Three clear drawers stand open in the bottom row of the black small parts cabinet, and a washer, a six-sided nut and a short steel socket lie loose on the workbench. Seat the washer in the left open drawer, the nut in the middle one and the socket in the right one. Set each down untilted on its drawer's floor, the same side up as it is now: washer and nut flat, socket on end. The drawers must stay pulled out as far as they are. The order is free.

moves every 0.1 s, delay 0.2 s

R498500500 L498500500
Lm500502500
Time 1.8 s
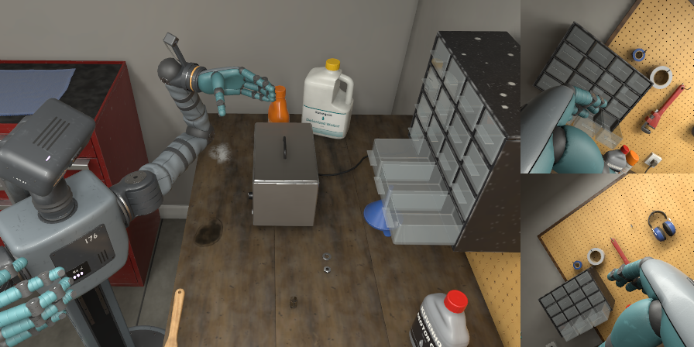C543 R423621337558510581577459451096t515488623i521606624m504606625r487607622l472604602e356691309 L492625448545516412411519458096t515512623i521394624m504394625r487393622l472396602e456685501

Li498500500m500519499r500511501l500502501
L499499501i496500500m500544485r500542494l502524507
Li495500500m502555462r502563467l506554496
Lm502541456r503551448l507561468
Li498500500m502518469l505539455
Ll501511465
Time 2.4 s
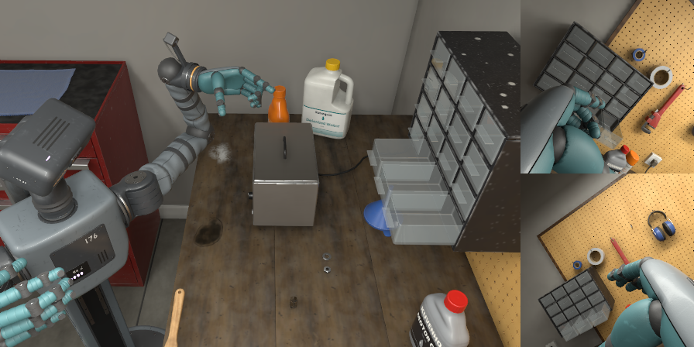C543 R423621337558510581577459451096t515488623i521606624m504606625r487607622l472604602e356691309 L492625448545516412411519458076t515512623i517395624m505447599r488450603l476437606e456685501

Lm500501494l500500486
Li500501500m500500495r500499495l500499493
L501503499502499501500t500494501i500506501
L504507498505498502500t500489501i500511501
L509513496509496503500t500488501i500514498
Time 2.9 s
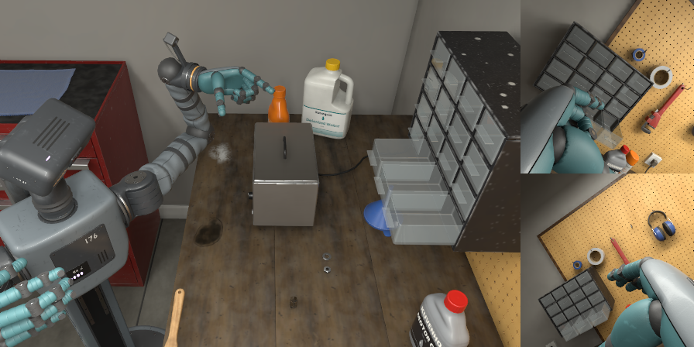C543 R423621337558510581577459451096t515488623i521606624m504606625r487607622l472604602e356691309 L492625448545518413411519458069t515511623i516397624m506457574r490460567l478461560e456685501

L514519494512494505500t500489499i499514492
L517522493515493506500t500489494i500514485
L519524493516492506500t500487485i501512485
L519524493516492506500t500489484i501510491
L519524492516492506500t501492488i501503497
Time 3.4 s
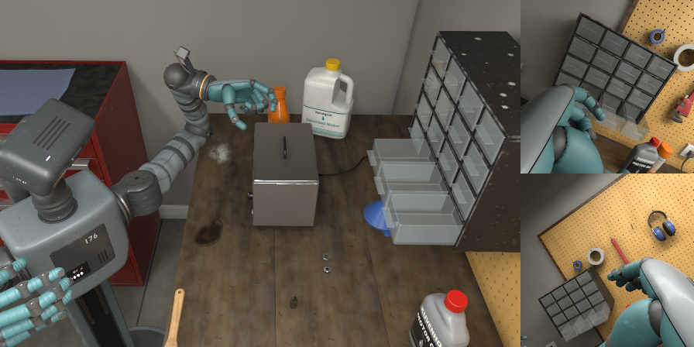C543 R423621337558510581577459451096t515488623i521606624m504606625r487607622l472604602e356691309 L501637445552541425414521453036t516490618i516422611m506457574r490460566l478461559e455682501

L519524492516492506500i500504500
L519525492516492506500t500497498i500503500
L519525492516492506500t500498500i500501500e504484496
L519525491516492505500t500493499i501505498m500500499r500500498l501500499e500477495
L519524491516492505500t500498500i500501500m500500501r500500499l501500500e503475492
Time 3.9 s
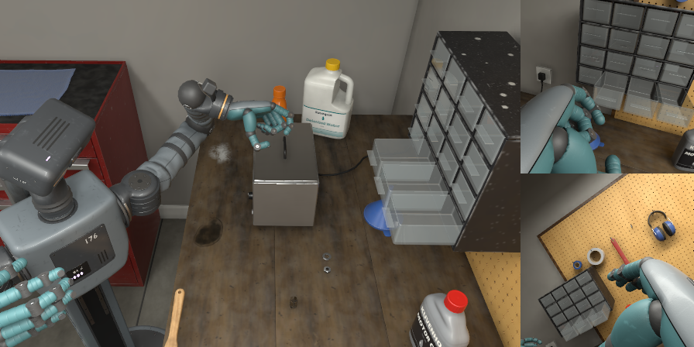C543 R423621337558510581577459451096t515488623i521606624m504606625r487607622l472604602e356691309 L511650442555565447419526448024t516482606i517428608m506457574r490460566l478461559e457676500

L520524491516492505500t500498499i500503499m501500500
L521526491516492506500t501493499i501507498m500500498r500500498l500499498
L521528491516492506500t501500500i500498500m500499500r500500501l500500501
L521530491516492506500m500500501l500500501
L521533491515493507500
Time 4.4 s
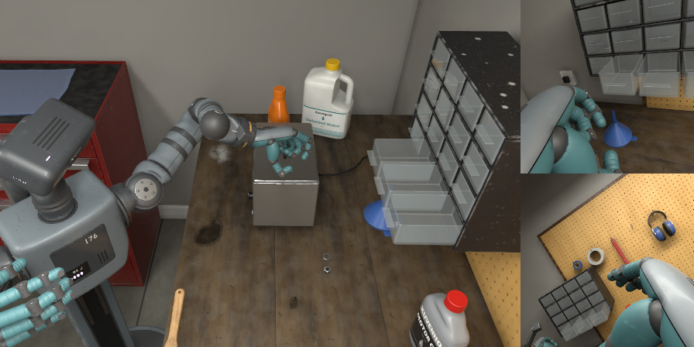C543 R423621337558510581577459451096t515488623i521606624m504606625r487607622l472604602e356691309 L523665438552582478423534445014t517475605i518434606m506457573r490460564l479461558e461664494

L522539491514494509500
L523545491513495511500
L522549492510497512500
L520551494506499513500
L516552496501501514500
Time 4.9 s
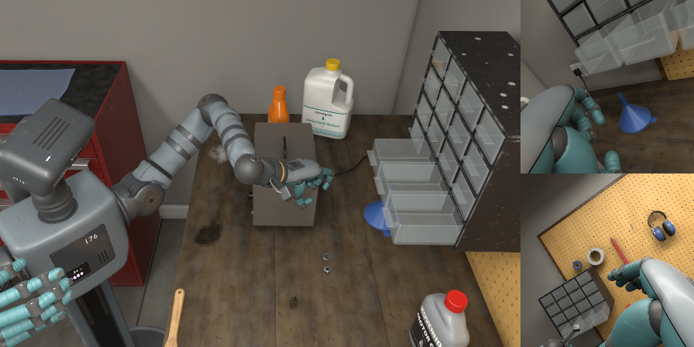C543 R423621337558510581577459451096t515488623i521606624m504606625r487607622l472604602e356691309 L536689433536593509423535446020t517478606i517428607m506457574r490460566l479461560e471652477

L513552498497502515500
L511551499495503515500
L510549499494504515500
L508539499494504512500
L505527500496503508500
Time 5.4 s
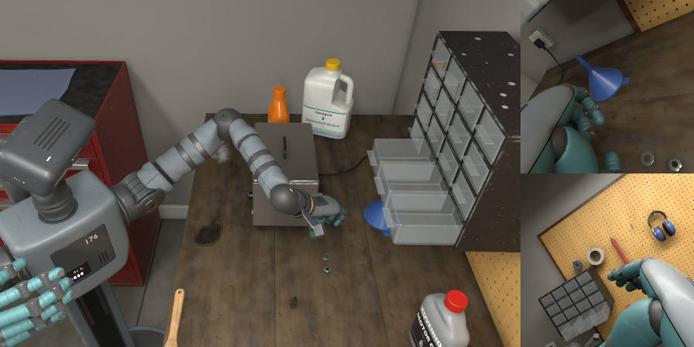C543 R423621337558510581577459451096t515488623i521606624m504606625r487607622l472604602e356691309 L543718431508600504415509449020t517478606i517428607m506457574r490460566l479461560e480659472

L501515500498501504500
L499505500
L499500500499500500500
hold
hold
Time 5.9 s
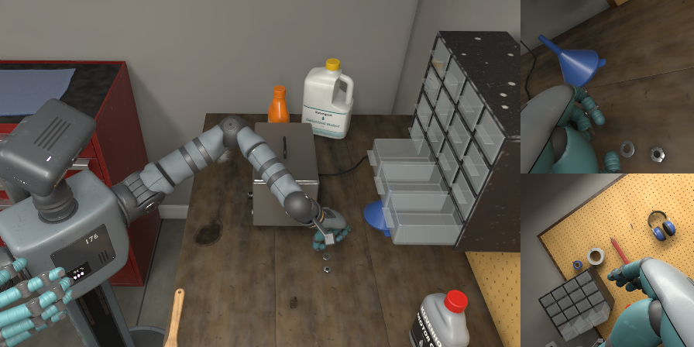C543 R423621337558510581577459451096t515488623i521606624m504606625r487607622l472604602e356691309 L545726431500600500413500451020t517478606i517428607m506457574r490460566l479461560e482663471

L498503501
L498510502t500494499i501506498m500500498r500500498l500500499
L497517502t500498500i500502500m499500500r499500500l500500501
L497522502t500495499i501504499m500500499r500500499l500500499
L497523502t501489497i502510497m500500497r500500498l500499498
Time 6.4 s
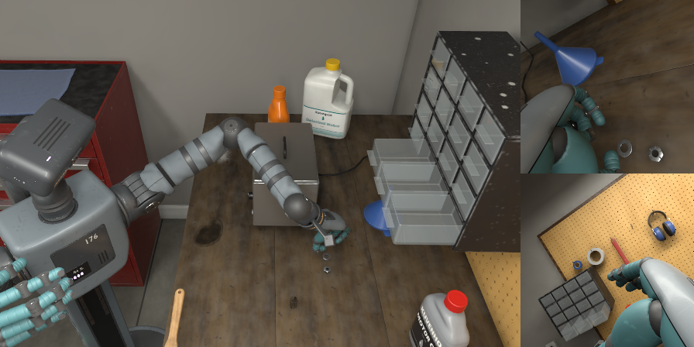C543 R423621337558510581577459451096t515488623i521606624m504606625r487607622l472604602e356691309 L545730431500600500413500451015t517475606i517432606m506457573r490460565l479461559e482664471

L498519502t499500500i500502500m500500501r501500500l501500500
L498513501t500495499i500506499m500500499r500500499l500500499
L498509501t499506502i498494503m500500502r500500502l500500501
L498506501i499495502l500500501
L499502501
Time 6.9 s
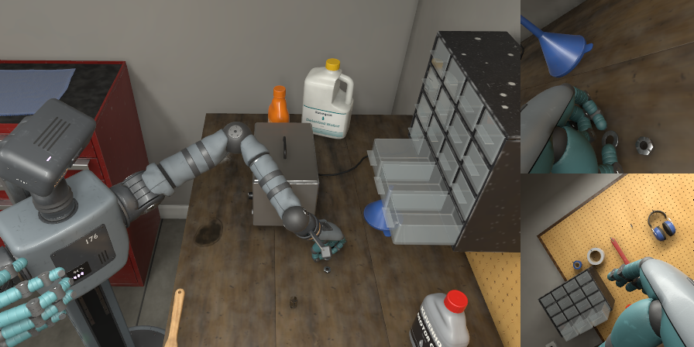C543 R423621337558510581577459451096t515488623i521606624m504606625r487607622l472604602e356691309 L544740432500600500413500451007t517469605i518437606m506457573r490460565l479461558e484667470

hold
hold
hold
Li500499500
hold
L497498501
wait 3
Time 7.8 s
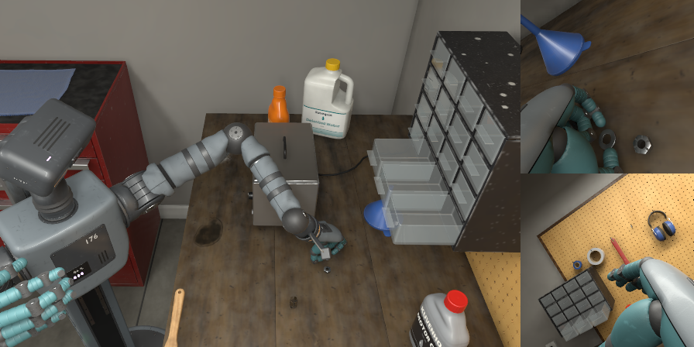C543 R423621337558510581577459451096t515488623i521606624m504606625r487607622l472604602e356691309 L544740432500600500413500451015t517474606i517431607m506457574r490460566l479461559e484667471

hold
L499500500
L499501500
hold
L498501501
L498502501
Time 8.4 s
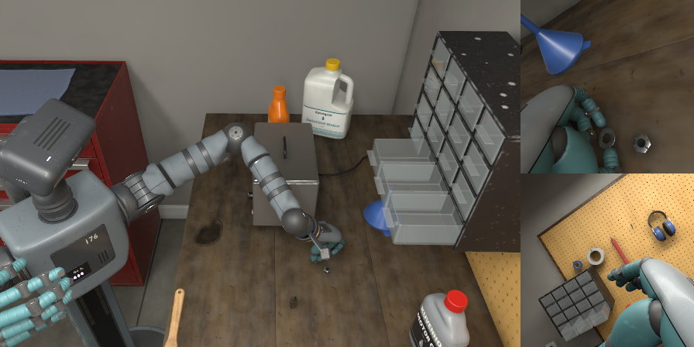C543 R423621337558510581577459451096t515488623i521606624m504606625r487607622l472604602e356691309 L544741432500600500413500451015t517474606i517431607m506457574r490460566l479461559e484667470

Lt501497501i500503501
Lt501495500i500504501
hold
Li500505500
hold
Lt500503500i500500501
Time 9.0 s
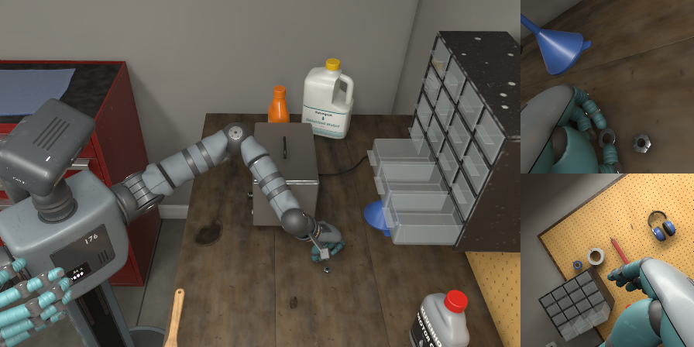C543 R423621337558510581577459451096t515488623i521606624m504606625r487607622l472604602e356691309 L544741432501600500413500451009t518470606i517435607m506457574r490460566l479461559e484667470

L498501500t500500499i500502499m500500499r500500498l500500499
Lt500499499i501503499m500500497r500500497l500500497
Lt500497499i501504499l501500497
Lm500500497r500500497
Lt500497499m500500497r500500497l501499498
Lm500500497l500500498
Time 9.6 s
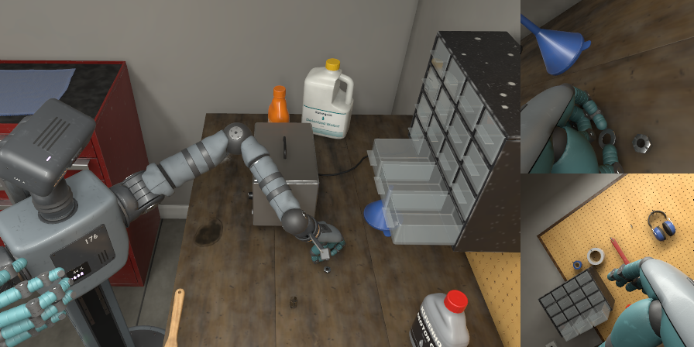C543 R423621337558510581577459451096t515488623i521606624m504606625r487607622l472604602e356691309 L544741432500600500413500451009t518471606i518436607m506457571r490460563l479461557e484667470

Lm500500497r500500497l500500498
R499499501 Lm500500497l500500498
R499496501e501497500 L498498501e501496498
R499491501e501492500 L498492501m500499498r499499498l500499499e501491498
R498485501e501486500 L499485501e501485498
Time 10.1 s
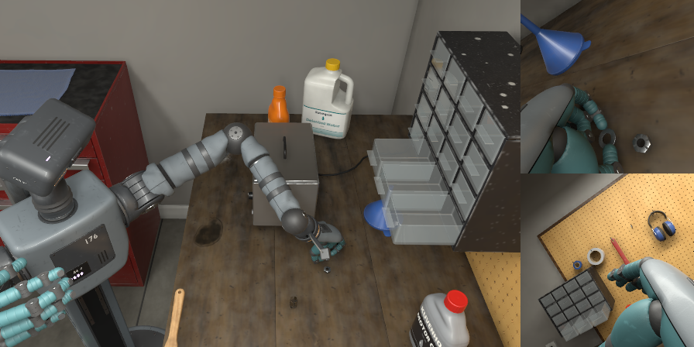C543 R423621337558510581577459451096t515488623i521606624m504606625r487607622l472604602e356691309 L544741432500600500413500451009t518470606i518436607m506457566r491460559l479460554e484666470

R498480501e501481500 L499479501e501480498
R498476500e502477500 L498474501e501476498
R498472500e503473500 L498470500t500497499i500504499r500498499l500499499e500475498
R498475500e502476500 L498474500e500477498
R498479500e501480500 L499478500e501479497
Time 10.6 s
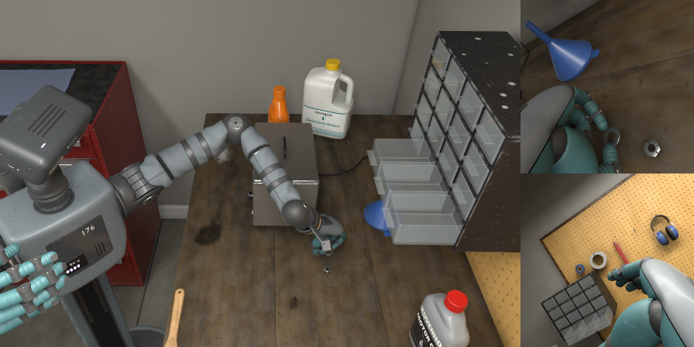C543 R423612338558510581577459451096t515488623i521606624m504606625r487607622l472604602e356682309 L544732432500600500413500451009t518470606i518437607m506456565r490459558l478459553e484658471

R498481500e500482500 L499481501e501480497
R498482500e501483500 L499482501e501481497
R498483500e501484500 L498482500r500500501l501501501e501482498
R498483501e501483500 L498481500t500498499i500503499m500500501r500501502l501501502e502481497
R498481501e500482500 L498480501m500500502e502479497
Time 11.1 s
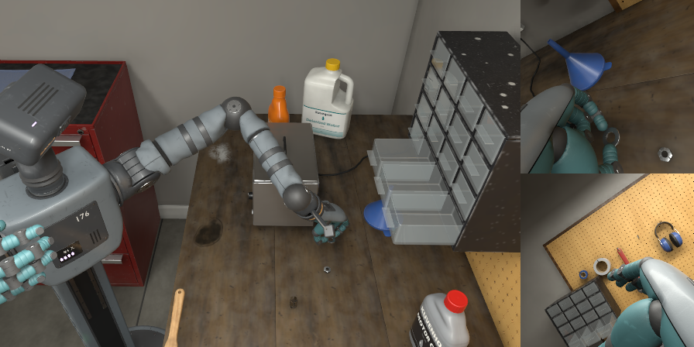C543 R423599337558510581577459451096t515488623i521606624m504606625r487607622l472604602e357668309 L544719432500600500413500451009t517470606i518437608m506456565r490457557l478459552e483645471

R498478500e501479500 L499478501r500501502e501478497
R498480500e501481500 L498479501m500501502l500500501e501480497
R498482500e501482500 L498480500e501481497
R498482500e501483500 L498482500e502481497
R498480500e501481500 L499480500e502479497
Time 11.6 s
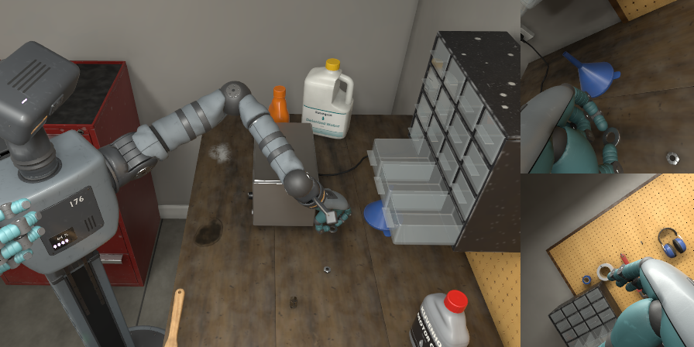C543 R423589337558510581577459451096t515488623i521606624m504606625r487607622l472604602e357660309 L544709432500600500413500451008t517470606i518437608m506456567r490459560l479460554e483636471

R498479501e501479500 L499478501e501478497
R498481501e501481500 L498480501e501480497
R498484500e500485500 L498484501e502482497
R498489500e499490501 L498488501e503484496
hold
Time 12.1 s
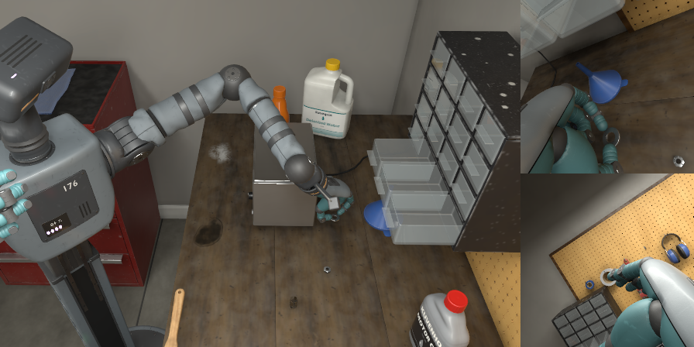C543 R423579338558510581577459451096t515488623i521606624m504606625r487607622l472604602e356649309 L544699432500600500413500451008t517470606i518437608m506457568r490459560l478460555e483626471

hold
hold
hold
hold
L498488501501501499500
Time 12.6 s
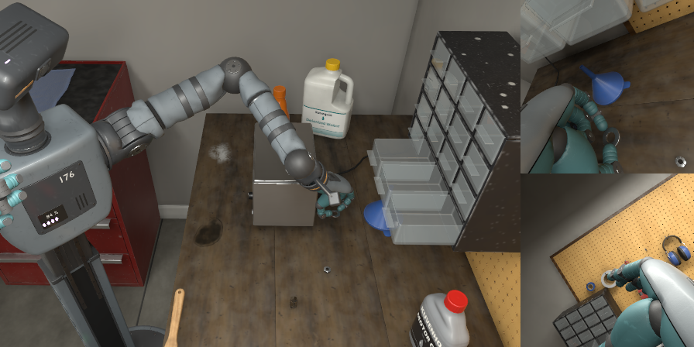C543 R423576337558510581577459451096t515488623i521606624m504606625r487607622l472604602e356646309 L544696432500600500413500451008t517470606i518437608m506457568r490459560l478460555e484622470

L498476503502502497500
L497463506503504493500
L496454510505506489500
L499452512506507487500
L502454513505508488500e486498517
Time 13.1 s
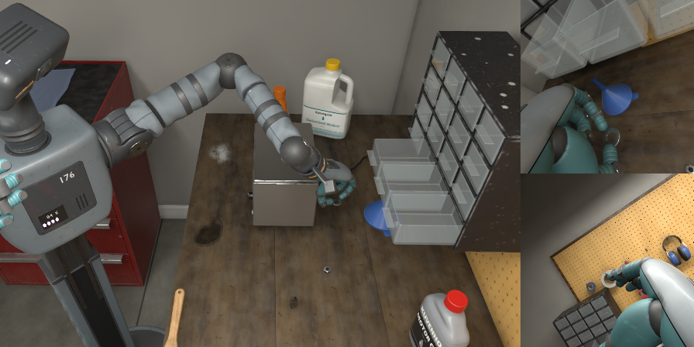C543 R423576337558510581577459451096t515488623i521606624m504606625r487607622l472604602e356646309 L544682435510599504411511456008t517470606i518437608m506457568r490459560l478460555e480622478

L511456515504511491500i501504498e485489513
L522458517504514494500i501503498e486485509
L532466518502515499500
L539477516500515505500e505497493
L540487513499514508500e513494482
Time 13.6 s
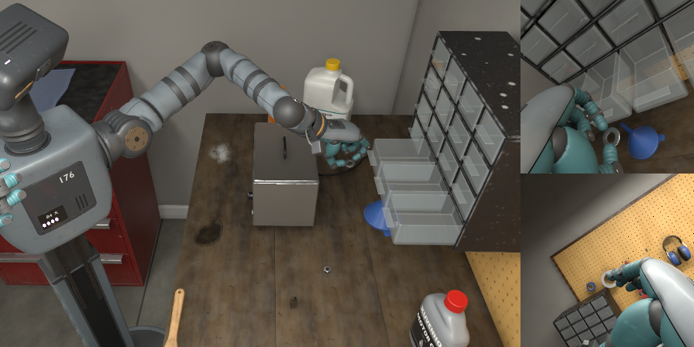C543 R423576337558510581577459451096t515488623i521606624m504606625r487607622l472604602e356646309 L554660443524597507406525478008t517470607i518437608m506457568r490459560l478460555e473619484

L534495510499511509500i500504498e516492475
L529498507499509508500t500497499m500499499r500499499l501500499e518491469
L524498505499508506500t501497499i501505498m500499498r500499498e518494468
L519498503499506505500l500499498
L511500502499504503500m500500498r500500498
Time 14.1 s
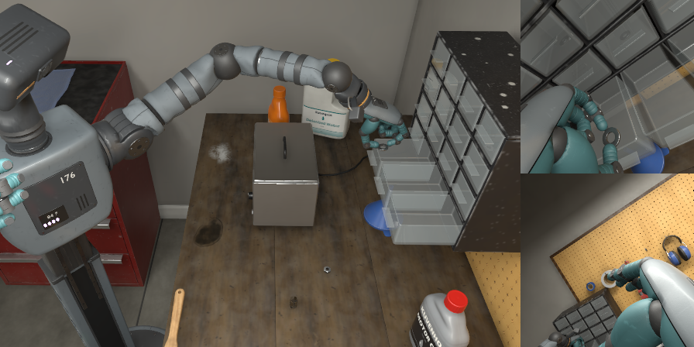C543 R423576337558510581577459451096t515488623i521606624m504606625r487607622l472604602e356646309 L572656448511599502401511496008t517470607i518437608m506456567r490458560l479460554e479616475

L503500500499502501500t500496498
hold
hold
L497500501
hold
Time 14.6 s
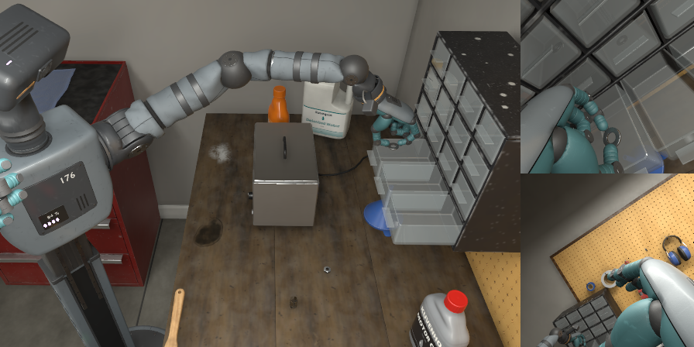C543 R423576338558510581577459451096t515488623i521606624m504606625r487607622l472604602e356646309 L576656448507600500400507501009t518470607i518437608m506456565r490458558l478459552e484616466

hold
L497500500
L496500500
hold
hold
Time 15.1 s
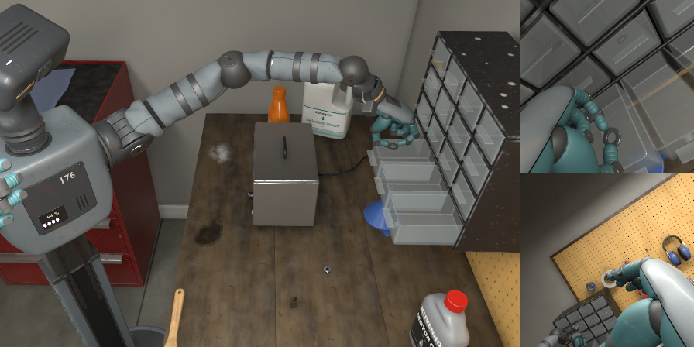C543 R423576337558510581577459451096t515488623i521606624m504606625r487607622l472604602e356646309 L576657448507600500400507501009t518470607i518437608m506456565r490458558l478459552e483616466

L498500500
L503505498500501499500
L508511496500502498500
L511516497
L513518498
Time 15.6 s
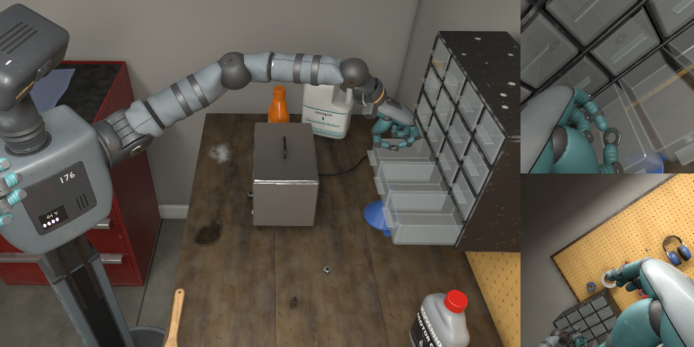C543 R423576338558510581577459451096t515488623i521606624m504606625r487607622l472604602e356646309 L578659448508600500400508502009t518470607i518437608m506456565r490458558l478459552e485618465

L511519499
L508520500
L504518501
L501516500
L499514500
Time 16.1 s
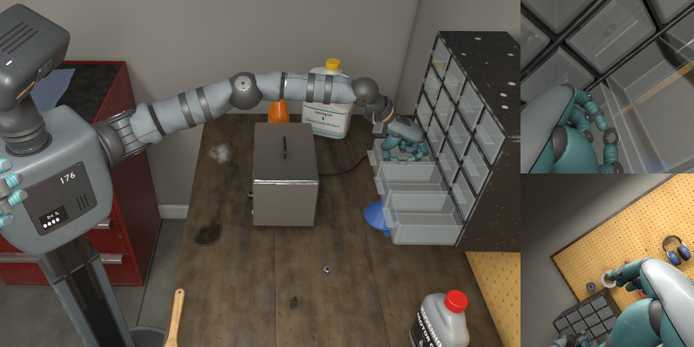C543 R423576337558510581577459451096t515488623i521606624m504606625r487607622l472604602e356646309 L585670447508600500400508503009t518470607i518437608m506456565r490458558l478459552e489624457

L498513500
L497510500
L497507500
hold
hold
